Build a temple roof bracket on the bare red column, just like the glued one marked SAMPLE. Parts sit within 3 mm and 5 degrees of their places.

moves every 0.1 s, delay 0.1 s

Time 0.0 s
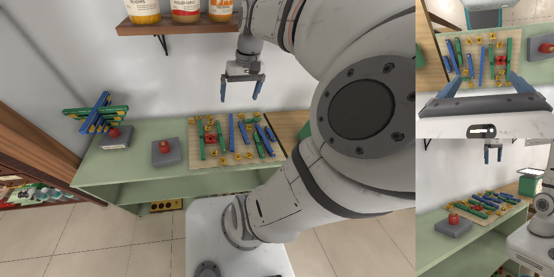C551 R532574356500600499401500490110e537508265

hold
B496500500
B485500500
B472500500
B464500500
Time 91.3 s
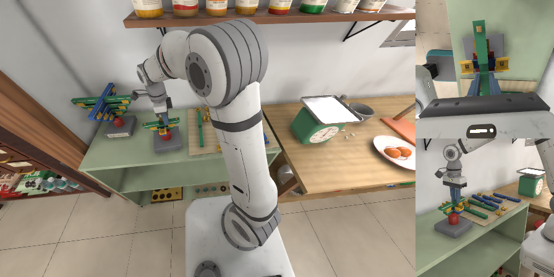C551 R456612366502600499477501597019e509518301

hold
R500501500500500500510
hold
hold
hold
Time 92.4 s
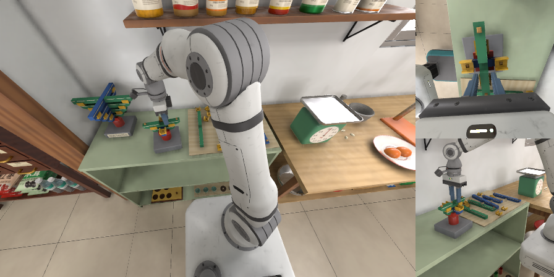C551 R456610366502600499477501597029e509518300

R525489506500487500500
R533493508500484500500
R538496509501482500500
R540499510501481500500
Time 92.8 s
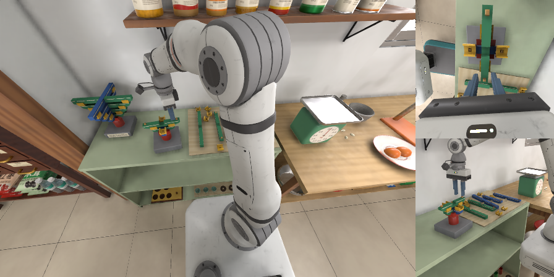C551 R465605369501600499461501592029e515516298

R541501509500480500500
R541502510500480499500
R541504511500480499500
R542505510500480499500
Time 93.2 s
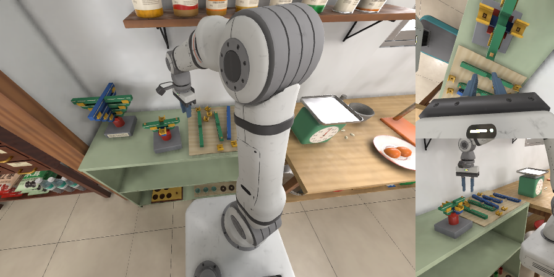C551 R482605373501600500437500578032e521514296

R542506510500480500500
R542506510500480500500
R542508510500480500500
R543509510500480499500
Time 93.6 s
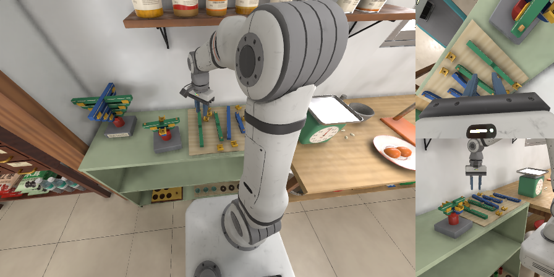C551 R499607377500600500417500557032e526513296

R544510511500481499500
R544511511500481499500
R545513511500480500500
R546515511500480500500
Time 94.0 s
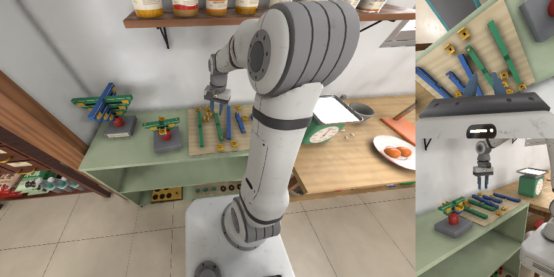C551 R517612381500600500405500531032e531513298

R548518511500480499500
R549521511500481499500
R548525511501483499500
R544527511501486499500
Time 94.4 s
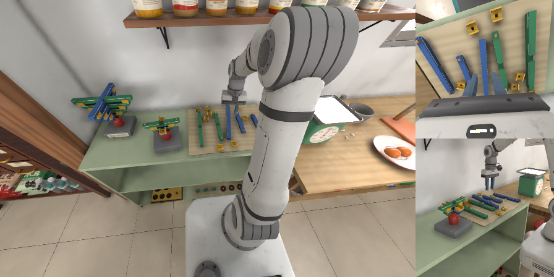C551 R537619385500600500400500503032e536516305

R534528508500491499500
R523527506500496499500
R513522503
R506515501
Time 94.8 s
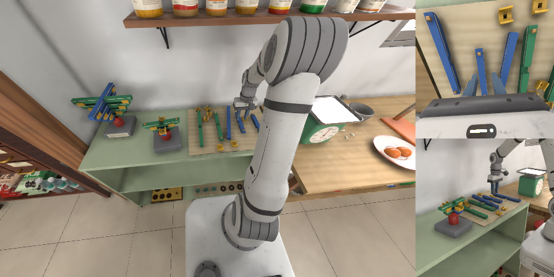C551 R551630389500600500401500489032e542520313

R501508500500500500500
hold
hold
hold
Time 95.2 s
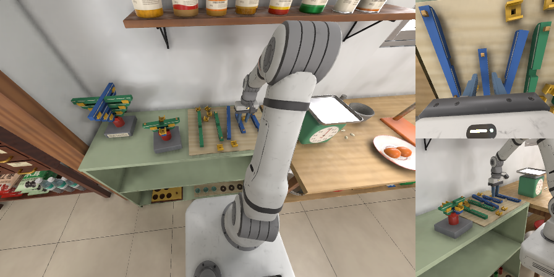C551 R553635389500600500401500489032e543521315

hold
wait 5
R500509499500499500500
R500518499
R500520500
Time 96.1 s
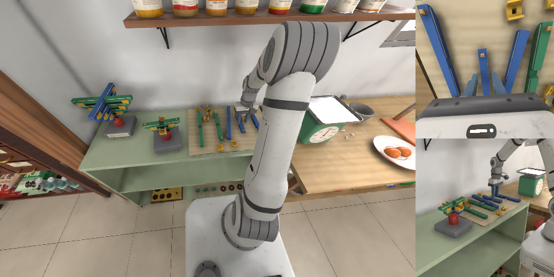C551 R553637389500600500401500488032e543521316

R500515500
R500508499
hold
hold
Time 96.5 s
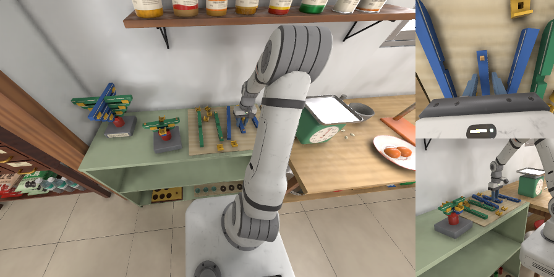C551 R553642389500600500401500488032e543523319

R500500500500500500468
hold
hold
hold
hold
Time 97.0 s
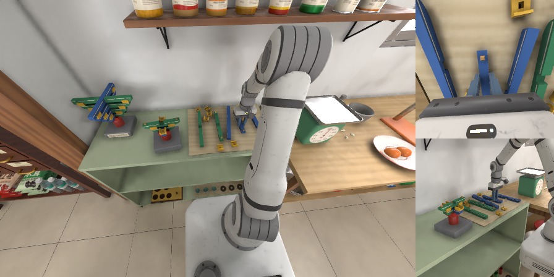C551 R553642389500600500401500488020e543523319

hold
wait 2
R500491500
R499482500
R494471498
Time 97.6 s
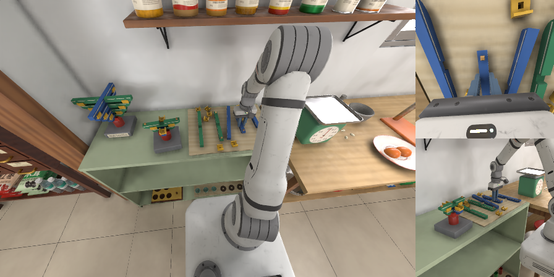C551 R553641389500600500401500488019e543523319

R486464495500499500500
R474462492
R464464490500499500500
R458469488500498500500
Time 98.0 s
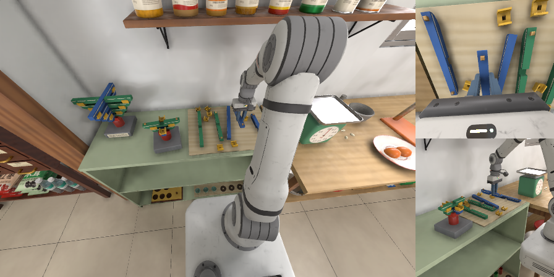C551 R547628387500600500401500487019e540518310

R455473486
R453477485500498501500
R452479485499498501500
R451480485499498501500
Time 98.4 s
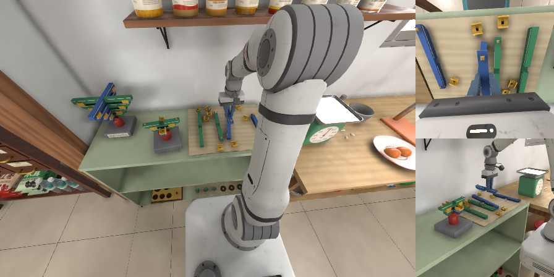C551 R529616382501600501401501485019e534514300

R450482486500498501500
R450483485500498501500
R450485485500498501500
R449486485
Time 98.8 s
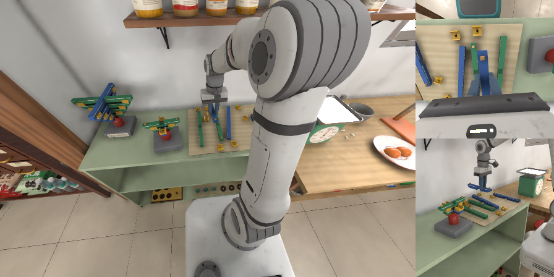C551 R508609376500600500402500482019e529512294

R449487485500498500500
R449488484
R448490485499498501500
R448492484499498501500
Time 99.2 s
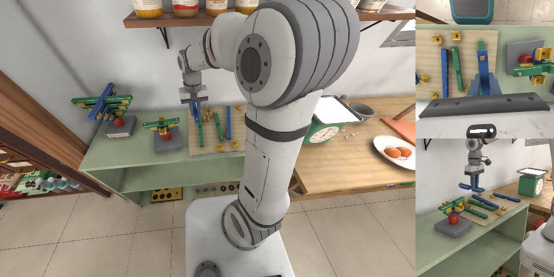C551 R487603370501600501402501480019e525512291

R448493485500498501500
R450495485
R453498486500499501500
R459502488
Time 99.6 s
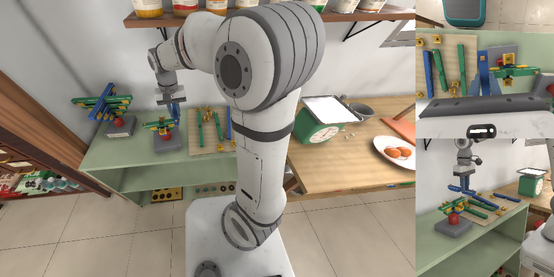C551 R466600364501600500403501477019e518513292

R467505490
R479508493
R489509496
R497506499
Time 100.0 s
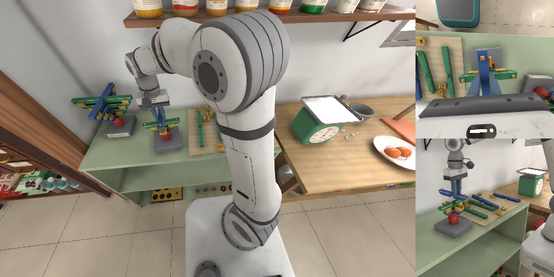C551 R452602360500600500403500477019e512515294

hold
R500500500500499500500
hold
hold
